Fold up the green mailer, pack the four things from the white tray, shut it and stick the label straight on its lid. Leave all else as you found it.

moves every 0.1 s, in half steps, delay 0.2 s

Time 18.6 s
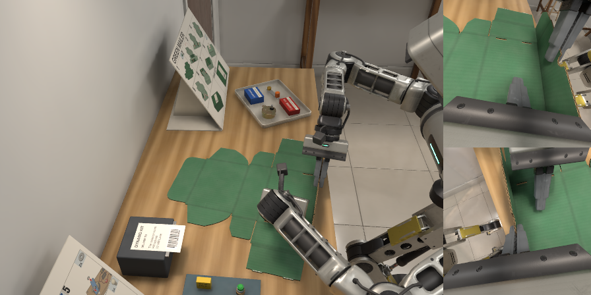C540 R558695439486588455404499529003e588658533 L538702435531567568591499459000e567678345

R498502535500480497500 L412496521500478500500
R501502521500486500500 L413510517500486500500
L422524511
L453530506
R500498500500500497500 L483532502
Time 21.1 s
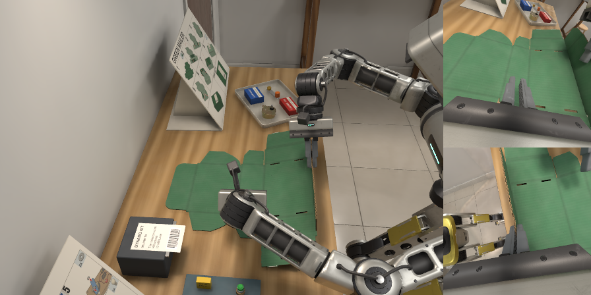C540 R555691447503588452401510513003e590660535 L508689429512557582599491491016e564674350

R474514502490500426500 L481468457518472464500
R474514502490500426500 L481470460518472464507
R480516502493500438500 L482476467515472464500
R486514500495500455500 L484480474513474462508
L486484480514476459500
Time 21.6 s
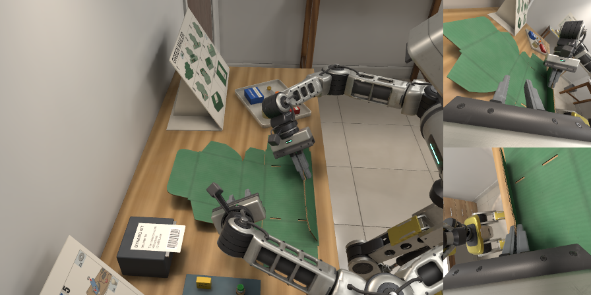C540 R551698448547570446421560510003e580669521 L504681418506539592590458513031e567675344

R501500499501500504500 L486490486512480458509
R513492499504502535500 L485496490509480458500e503496494
R520482500503502561500 L486498494509482458508
R525472503499502576500 L487498496511480456500
R528462506490504579500 L487502498511480456505
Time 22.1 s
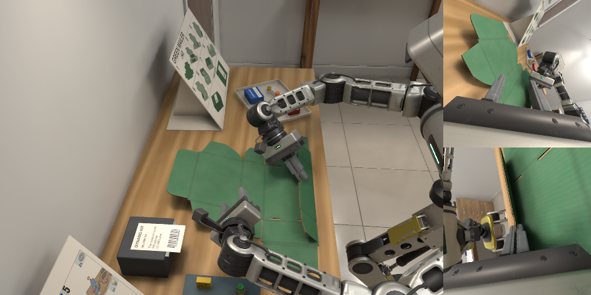C540 R551697448544572446419558511003e583666526 L499678414499529596564426523056e568675341

R528456512480506572500 L487500498508484462500
R525458515475506558500 L492500500506488469500
R515468513477504531500 L493500501505492482500
R507478510483502511500 L496502504
R501490504490500501500 L497508534
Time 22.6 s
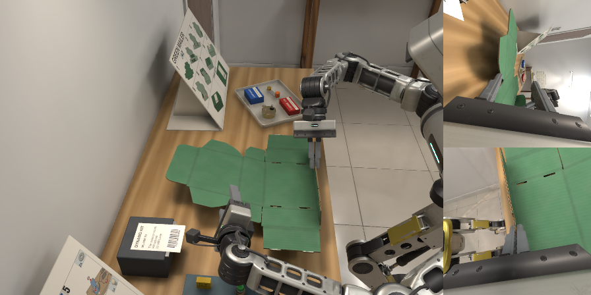C540 R558688451492576436401501512003e600665546 L497678413494522597531408523061e569676341

L497516566
L495522588
L494520589499500501460
L497512564499502504460
L501500530501504507460
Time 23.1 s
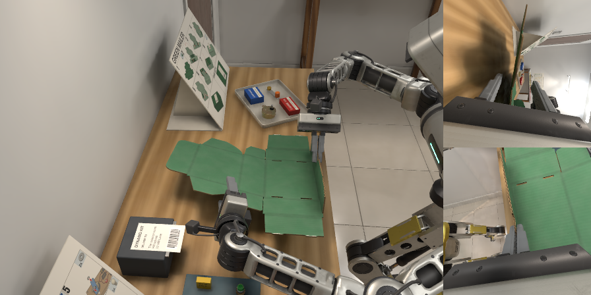C540 R558686452491572432401500513003e602665547 L495681427494522597530407523061e565678349

R500500497 L503494509503508511477
L506490506501510516500
R500502497500498500500 L510486504500516523500
R500504497503498500500 L515480505499524531500
R496506499 L520474503498532541500
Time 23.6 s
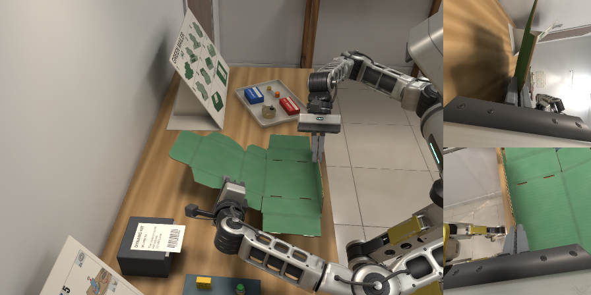C540 R558686452490572432401500514003e602665547 L496680434497521598541411520002e563678353

R490510498506496500500 L523472500496536551500
R486518494514496497500e476486481 L527486491499536559500
R485528490523496498500 L529504481504534565500
R483532488526496498500 L532520475509528567500
R482532490527496499500 L534524475509522567500
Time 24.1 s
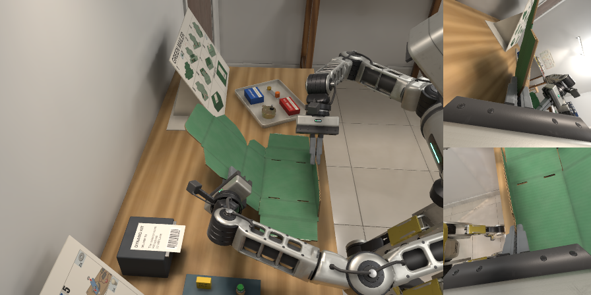C540 R556688450492577436401501514003e598663543 L501675433511520597579438504003e562676357

R483528491524498499500 L536530477504516562500
R485524493521498499500 L533528479502510557500
R489516497514498500500 L527520488502506545500
L523508495502502531500
L514502500500500517500
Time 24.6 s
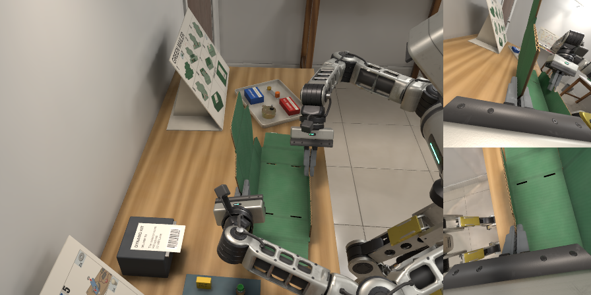C540 R552695448494587451401501514003e590660536 L509680427514517598599489488003e568685347

R497504500
R497504500
hold
R497504500501496501527
hold
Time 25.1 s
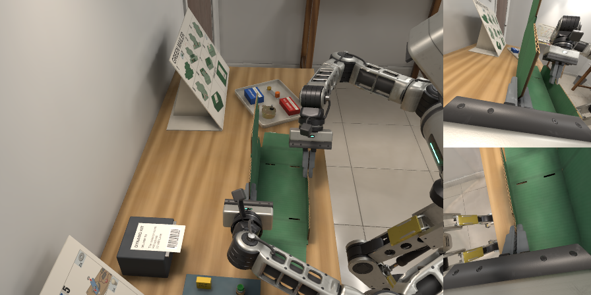C540 R552695448494588453401501514003e590660536 L511681426512516598599500488002e569687345

hold
hold
R500496503
R501480510
R502460520
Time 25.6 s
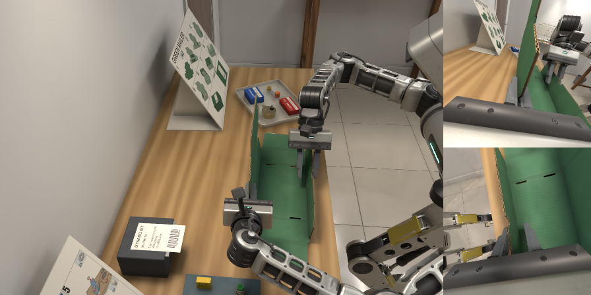C540 R551696448494588453401500513030e590660535 L511681427512517598599499488002e569686345

R504442530
R503436541500502500491
R489452566493506501500
R474476589487510501491
R464490601483512502500
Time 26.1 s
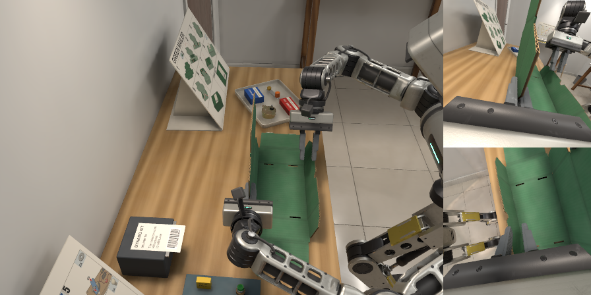C540 R551682458492587452401499515021e595656541 L511681427512517598599499488002e569686345

R458494601482512504497
R449504594482516504500
R437516588480518505500e538522525
R431526581479520507500e527520516
R426532576477520508493 Le497492497
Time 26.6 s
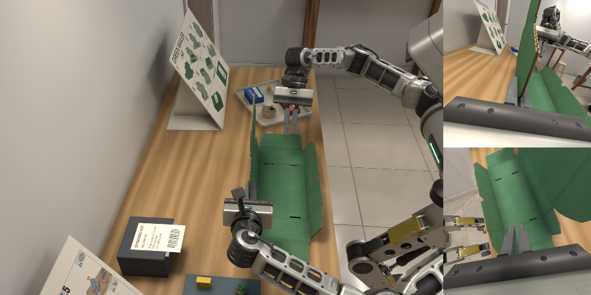C540 R539682484482577439404500528007e608663551 L511681427512517598599499488002e569686345

R418536562480520508500
R411540544481518507500
R418548504486516505500
R431552469493516504500
R461544445500512503500
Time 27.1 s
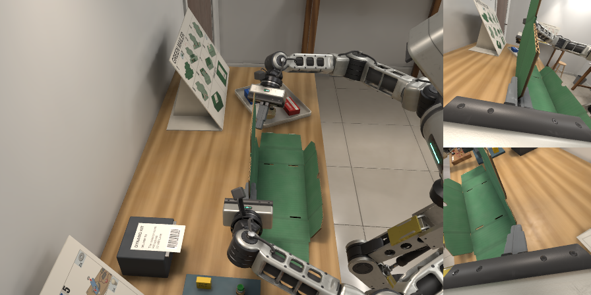C540 R518693497467564430410501543000e605670549 L511681427512517598599499488002e569686345

R488532442503508500500
R501516460
R502506484
hold
hold
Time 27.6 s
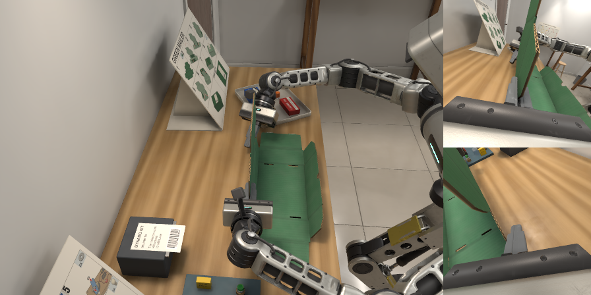C540 R513700487462564433413500549000e601673546 L511681427512517598599499488002e569686345

R507498502 L500504500
R518496502501498499500 L500508500500502500500
R537496501506500497500 L499510499
R551498498510506493500 L499508499501500501500
R557500487513516490500 L500504497
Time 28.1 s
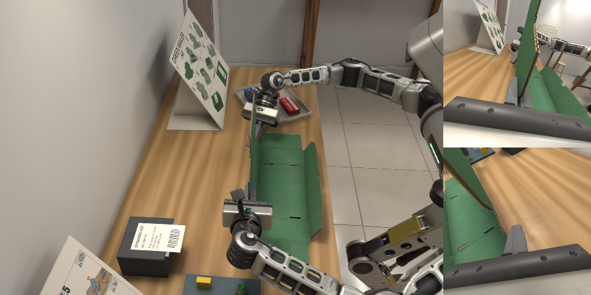C540 R515699487463565433412500548000e603672547 L511682427513516598599499487002e569686345

R553500474516524490500
R545502460514528489500
R532504450513528488500
R518504444512528489500
R505502442512526489500
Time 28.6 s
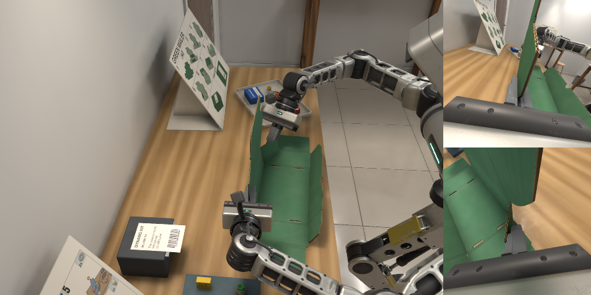C540 R529700480458577451425500566000e608666551 L511682426513515598599499487002e569687345

R490504446507526490500
R478504451503524494500
R477502464500520497500e462484467
R478502474500514500500e472490474
R482502484500508500500e482494481
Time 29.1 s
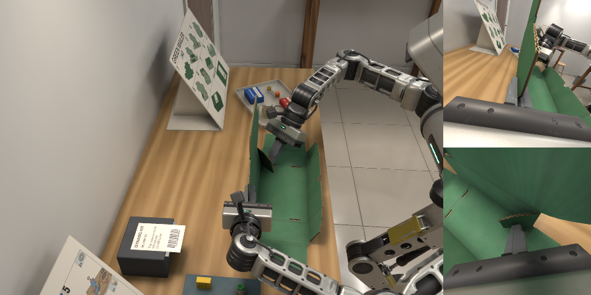C540 R527700467454582466441500581000e596662542 L511682426512515598599499488002e569687345

R489502494500502500500e489500488
R507492513500492500500
R528484534499484501500
R551474562500484500500
R565466579501486499500
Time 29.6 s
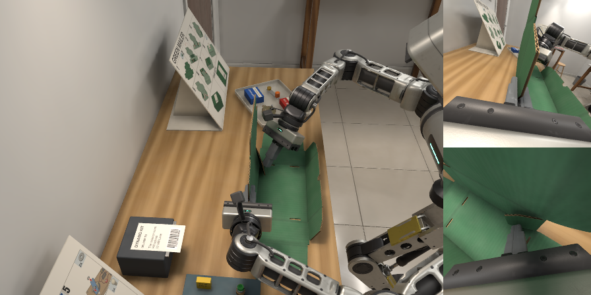C540 R527699468454582465439500579000e597661543 L511682426513515598599499487002e569687345

R576462582501490499500
R585468577
R598478564500496497500
R605492546499494501500
R604514513494496506500
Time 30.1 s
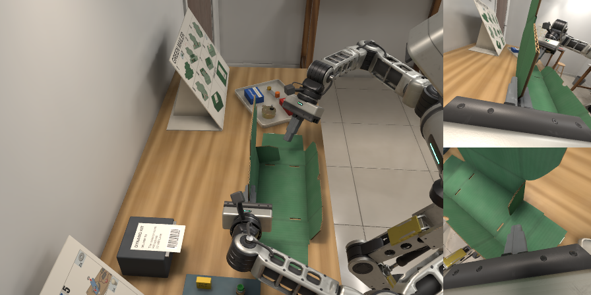C540 R548691488458582462433500575000e622661557 L511682426513515598599499487002e569687345

R592540483490498510500
R546564458491498508500
R498574452494498506500
R474548467
R473510490499500499500e469498497
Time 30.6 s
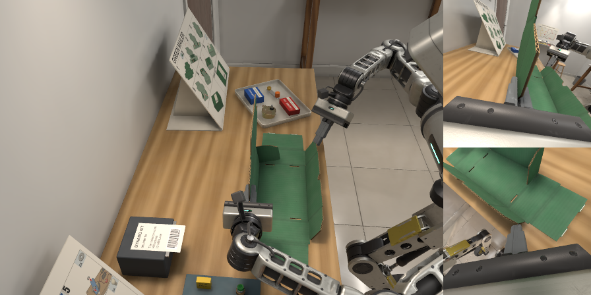C540 R564700484453577457432500573000e640664562 L511682426513515598599500487002e569687345

R466486505504502496500e463488494
R457480508509500492500e449486488 Le499496499
R448476498512494489500
R445474483512488489500
R452476471512480489500
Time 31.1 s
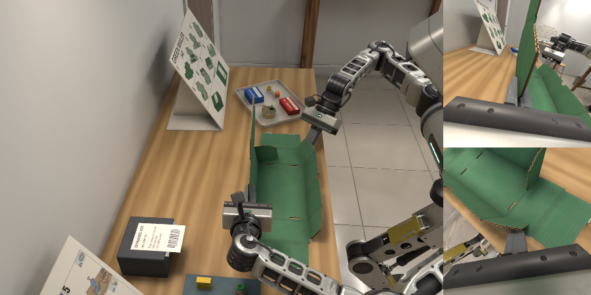C540 R554701482458581459431500572000e624663558 L511682426512515598599499488002e569687345

R464484463512474489500
R474490456513474490500 L501502501
R483494450511474492500
R495500449513476493500
R504504452511478495500
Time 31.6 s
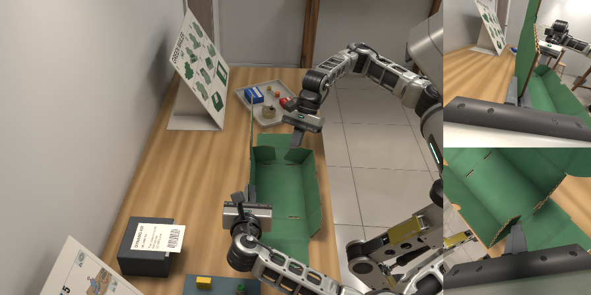C540 R545697472475589462417501555000e604660548 L511682426512515598599500488002e570687345

R514508459509482495500
R516510468507486496500
R515510478504492499500
R512506486
R506504494
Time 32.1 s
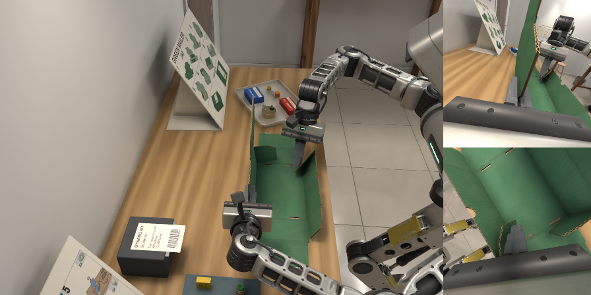C540 R547698463484593466409500542000e596658541 L511682426513515598599499487002e569687345

hold
hold
hold
R491486542491516505500e538498533
R483472586480532511500e579504565
R496470609473534518500
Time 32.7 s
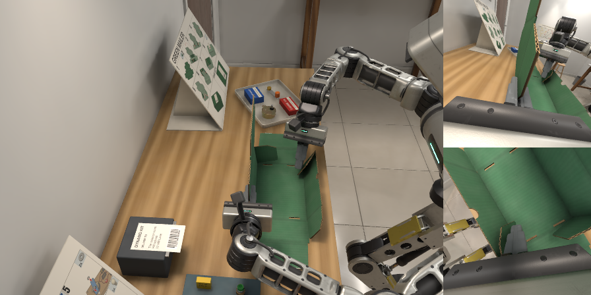C540 R548699462484592465410500543000e598658543 L511682426513515598599499487002e569687345

R518478605468528522500
R532484605467526526500
R538486605468526525500
R545490604473520524500 L500496494506500500500
R548498599477512522500 L499492487513500499500
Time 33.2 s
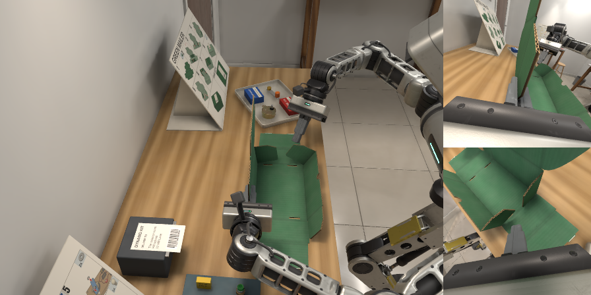C540 R551693490456575451425500567000e636664561 L511682426513515598599499487002e569687345

R538528583483508517500 L496488482518500499500
R516552560490508510500 L496488482520500498500
R483544517 L498490483520502498500
R457520478 L499490484518500499500
R441504456500500500500 L497494489513500502500
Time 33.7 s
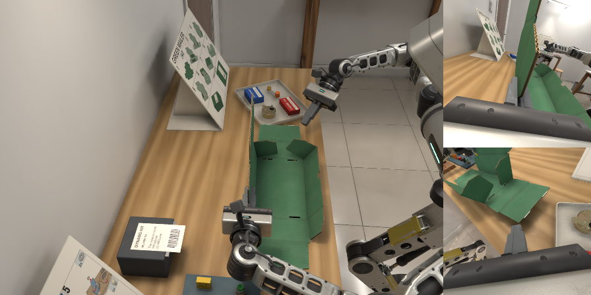C540 R559698511440559446433501574000e660663561 L511680423513502599599499488002e571690345

R444498456 L500498497504500501500
R464484468501504499500 L501504507493500501500
R485466478506502500500 L503508514486500503500
R502452473515490507500 L504510516484500504500
R509446461525474517500 L502512517483500502500
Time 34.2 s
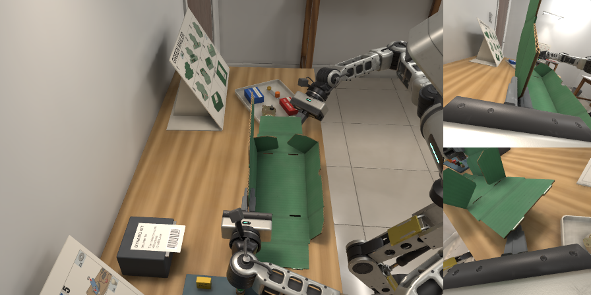C540 R547698501440559447434501575000e645665562 L510680422512500599599499488002e571690344

R508450456536454532500 L502512517480500502500
R504458460542438540500e470490498 L502510517482500504500e497488500
R499468462543430545500 L501508510487500504500e493488501
R497474462540434542500 Le497494500
R499488473525460526500
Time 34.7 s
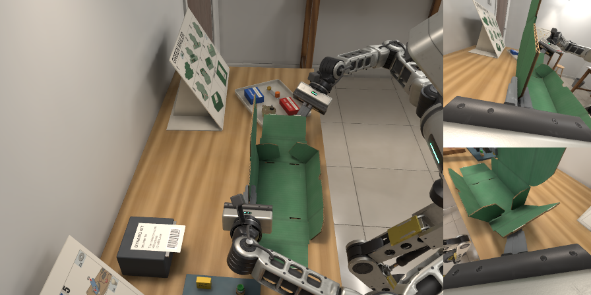C540 R548685492445561443416464541000e637663561 L511682426513514598599499487002e569687345

R499494490510486510500
hold
hold
R500500500
R506502497500500500540
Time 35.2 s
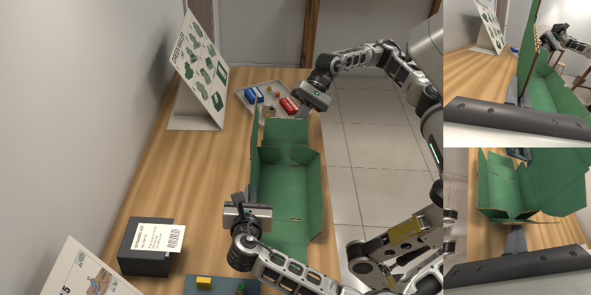C540 R548683487450562439417446513000e633663561 L511683426513515598599499487002e569687345

R534512478500500500540
R563522459500502500540 L499500501
R565520449495510491540
R548516446489518483540
R521508444495526486539
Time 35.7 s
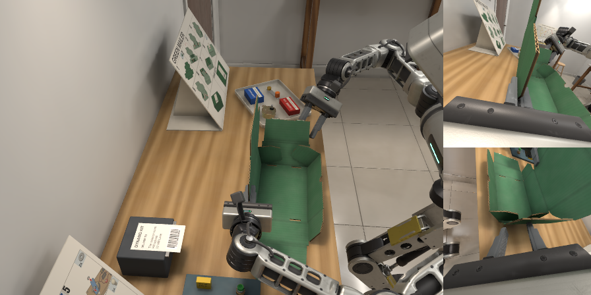C540 R558686480449562440416448517068e638663561 L511682426513515598599500487002e569687345

R502502445503530494500
R490498455508524503500
R481498469511514506493
R465500481517502509500
R449504488523494506488e437482472
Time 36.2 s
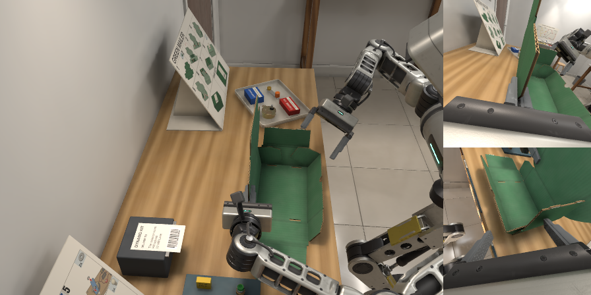C540 R559687468440565453420450532100e623661558 L511682426513515598599500487002e569687345

R439506492525490500500
R435506493527490493486
R441508493529492484500
R452508491527496479500
R470506492517500486500
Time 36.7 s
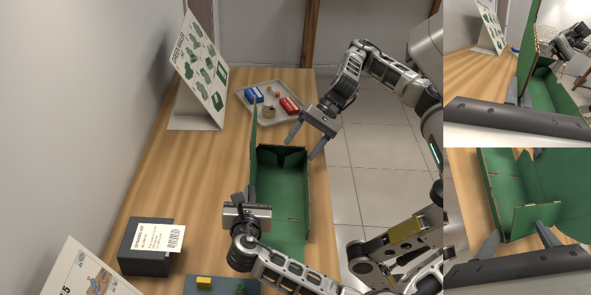C540 R544688466445576466417447515075e605656549 L511682426512515598599500488002e569687345

R486504497506500494500
hold
hold
hold
R499508490510506479500
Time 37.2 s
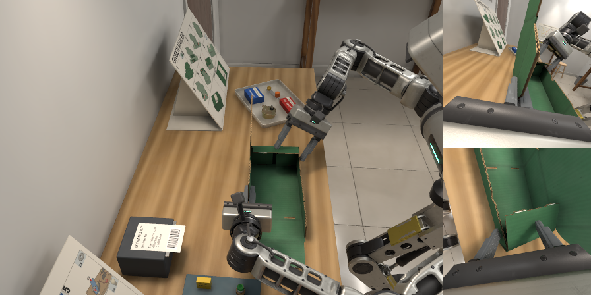C540 R541688465451582472413452510074e600654544 L510682426511515598599500488002e570687345

R500514483523510461500
R500520486529496458500 L503502503499502499500
R504524499530476465506 L503502503
R510530519536446479500
R512532530540420492516
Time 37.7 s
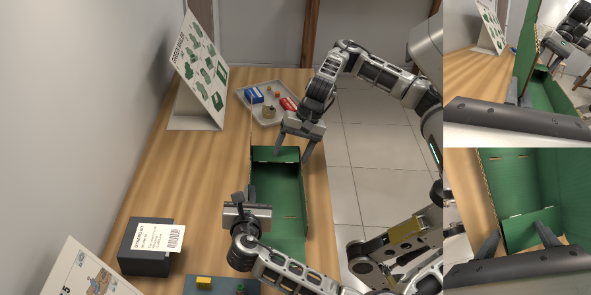C540 R541692463475596489403475500080e589649532 L511682426512515598599500488002e569687345

R506528533535420502500
R494522528527432508500
R487520527522438512500e511500514
R481518524522438512492
R463518516529426519500
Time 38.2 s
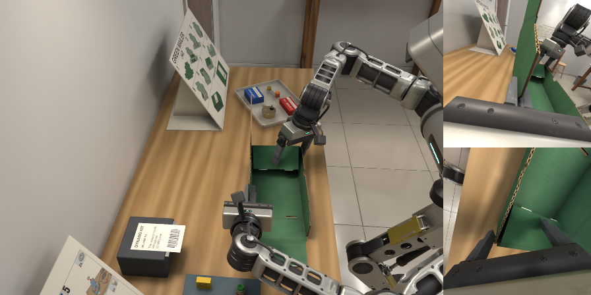C540 R541697470474597502425481436096e589649532 L511682426512515598599500488002e569687345

R445518509538414528469
R443514505539422532500
R455510505533442532476
R469508505521470524500
R481506507510490513490
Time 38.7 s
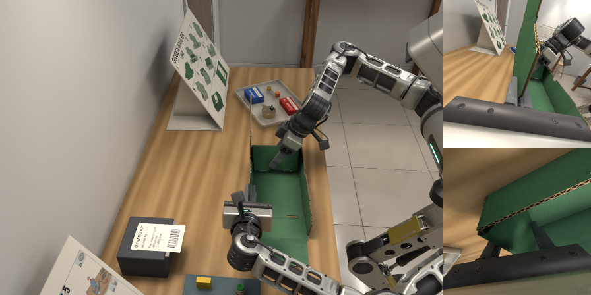C540 R529700472449586506483497401036e590651533 L511682426512515598599500488002e569687345

R490504510510500504485
R493504513514502500490
R496504513513504499490
R497506511509506497490
R497506506500506497490
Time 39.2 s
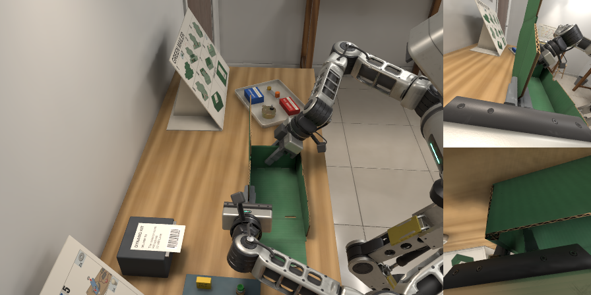C540 R527700474443582508491503400020e590651534 L510682426511515598599500489002e570687344

R497504503493506498492
R499504499494506500494
R497504497500506500495
R497504497501506499495
R497504500501506499495
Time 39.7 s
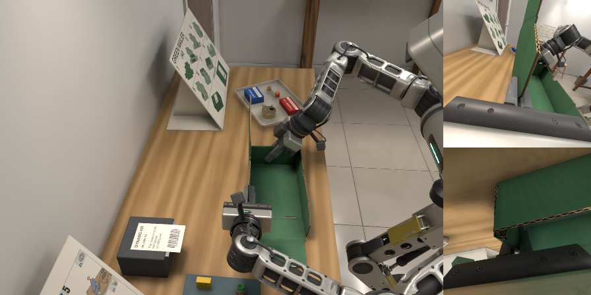C540 R527700474443582505490499400009e591652535 L510682426511515598599500489002e570687344

R497504500
R499504499500506500508 L507502507499504499508
R507504496500508500500 L508502506
R516506493501508499500 L513502504
R523508492504506499500 L514502503
R523510492507504499500 L513502504
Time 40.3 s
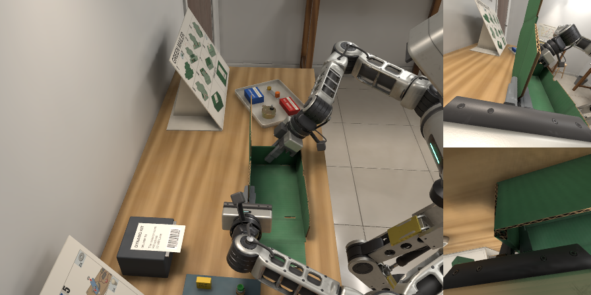C540 R528700474443582506489500401010e591651535 L511682426512516598599500488003e570687344

R516518496511504497500
R507526499514502497500
R504534499511502495508
R504542499 L504502504499502499513
R504544499506504494508
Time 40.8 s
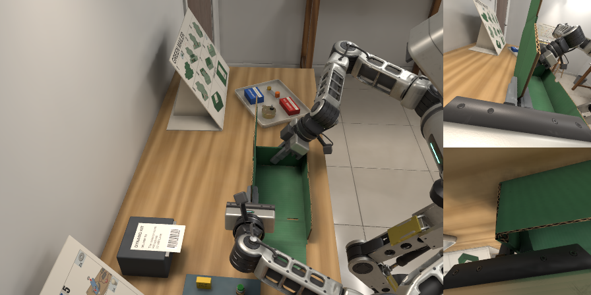C540 R531701473442581511488505401011e590651534 L512682425512516598599500488003e570687343

R503544500 L500500500
R501542499 L496500496
L495498489
L491494462
R500538500506502503512 L486490430
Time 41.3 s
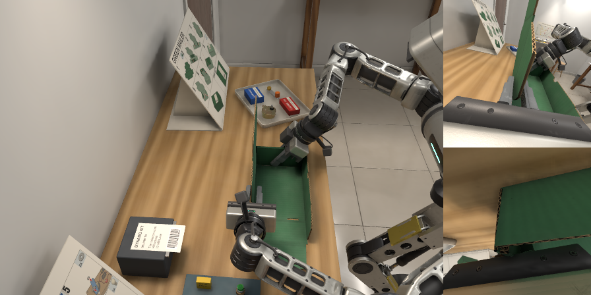C540 R531703473445583512488506401012e589651533 L513682426513516598599500487016e570687343

R500538500507502504500 L482488406
R500536500507504504500 L479490398497498500500
L470504423486490500500
R499534499 L461522457470480498497
R499524499 L454536481460474496500
